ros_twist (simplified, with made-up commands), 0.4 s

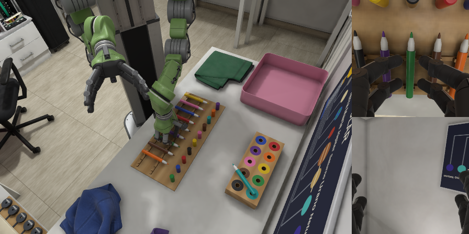R 535 -193 1184, 97 -11 -21, 9 99 -10, 126, tips 18 -74 147, 18 74 147, -18 74 147, -18 -74 147. L 479 -64 823, 0 0 -100, 57 -82 0, 20, tips 19 18 147, 18 -18 147, -18 -18 146, -18 18 147. Base. Camera 983 -192 1634, -57 19 -80, 41 91 -7

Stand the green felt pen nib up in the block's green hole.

right_twist: {linear: {x: 0.000, y: 0.000, z: 0.000}, angular: {x: 0.00, y: 0.00, z: 0.00}}
right_gripper: {position: 0.126}
right_thumb: {thumb_x: 0.000, thumb_y: 0.000, thumb_z: 0.000}
right_index: {index_x: 0.000, index_y: 0.000, index_z: 0.000}
right_middle: {middle_x: 0.000, middle_y: 0.000, middle_z: 0.000}
right_ring: {ring_x: 0.000, ring_y: 0.000, ring_z: 0.000}
left_twist: {linear: {x: 0.001, y: 0.000, z: -0.052}, angular: {x: 0.00, y: 0.00, z: 0.00}}
left_gripper: {position: 0.020}
left_thumb: {thumb_x: 0.000, thumb_y: 0.000, thumb_z: 0.000}
left_index: {index_x: 0.000, index_y: 0.000, index_z: 0.000}
left_middle: {middle_x: 0.000, middle_y: 0.000, middle_z: 0.000}
left_ring: {ring_x: 0.000, ring_y: 0.000, ring_z: 0.000}
cmd_vel: {linear: {x: 0.000, y: 0.000}, angular: {z: 0.000}}
